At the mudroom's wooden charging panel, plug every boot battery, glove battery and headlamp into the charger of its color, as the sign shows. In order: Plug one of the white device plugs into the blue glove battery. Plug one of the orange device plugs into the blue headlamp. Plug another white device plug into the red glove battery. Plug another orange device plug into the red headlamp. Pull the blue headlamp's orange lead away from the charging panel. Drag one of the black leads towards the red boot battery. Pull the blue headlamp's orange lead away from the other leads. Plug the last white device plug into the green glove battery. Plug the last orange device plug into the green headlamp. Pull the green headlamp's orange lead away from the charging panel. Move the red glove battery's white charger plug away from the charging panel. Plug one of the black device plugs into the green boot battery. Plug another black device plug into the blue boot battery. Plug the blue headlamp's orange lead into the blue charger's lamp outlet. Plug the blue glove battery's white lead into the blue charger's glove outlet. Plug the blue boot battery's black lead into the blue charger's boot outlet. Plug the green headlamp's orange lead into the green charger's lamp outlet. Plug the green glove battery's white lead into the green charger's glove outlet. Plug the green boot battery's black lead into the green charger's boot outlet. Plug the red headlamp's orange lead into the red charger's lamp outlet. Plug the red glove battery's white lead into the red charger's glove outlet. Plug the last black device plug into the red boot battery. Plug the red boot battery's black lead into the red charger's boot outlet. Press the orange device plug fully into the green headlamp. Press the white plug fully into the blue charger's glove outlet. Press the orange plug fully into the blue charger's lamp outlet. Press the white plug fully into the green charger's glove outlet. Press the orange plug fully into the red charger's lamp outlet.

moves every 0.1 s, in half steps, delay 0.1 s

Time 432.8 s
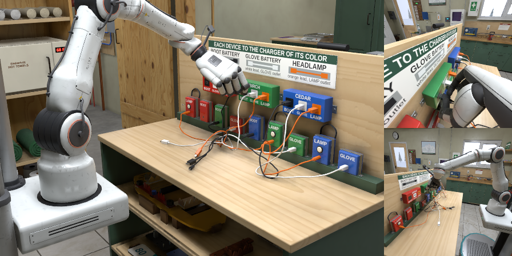C517 R541589648539585536562504422002t529549655i525582658m509564588r486561579l469560572e438505566

hold
R500496500502502501500
R502498501
R502498501500504500500
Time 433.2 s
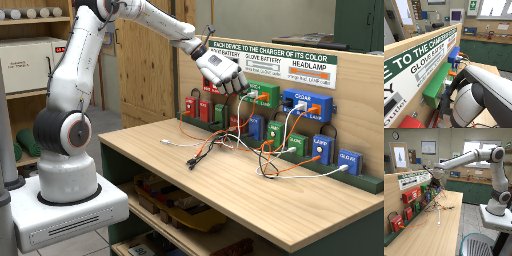C517 R541589648539585536561505421002t528549655i525582658m509564588r486561579l469560572e438505566

R503498502500506500500
hold
Rt499523487
hold
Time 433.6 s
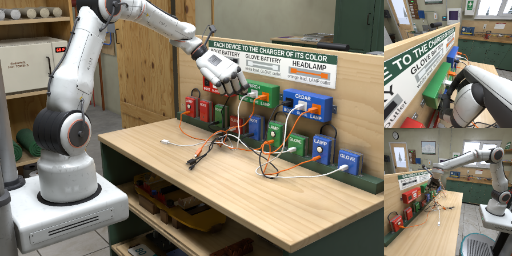C517 R541589649540585535559505419002t528549655i525582658m509564588r486561579l469560572e438506567

hold
R505498503504504501500t500528483i506472481m500500501
R506498506506508502500t500530482i506471480
R506498506505508503500t502530481i507471480
